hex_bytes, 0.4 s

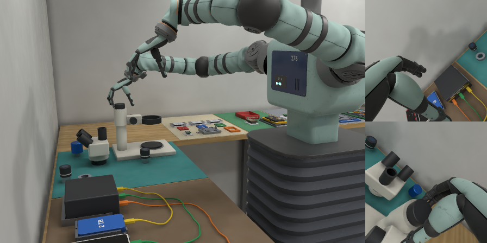R -265 248 1391, 0 100 -1, -98 -1 -21, 64, tips 13 -13 102, 17 63 105, 3 64 105. L -102 89 977, 0 100 0, 95 0 30, 81, tips 13 10 103, 18 -89 104, 3 -90 105. Base. Camera 464, 0 23 97, 100 1 0

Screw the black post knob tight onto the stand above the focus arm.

800804802800800800ACB80899483E8017317CE8057BD7E38007FB802800800800000800800800800800800800800800800800800
